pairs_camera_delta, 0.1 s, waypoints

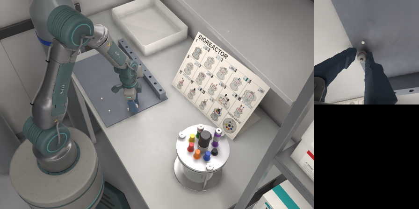R -102 -3 1491, 10 61 79, 7 -79 60, 28. Base. Camera 1223, 0 -60 -80

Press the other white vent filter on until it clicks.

position x=+0 y=+0 z=+0 rotation rx=+0.0 ry=+0.3 rz=+0.6 grip=-17 | base forward=+0 left=+0 turn_left=+0.0
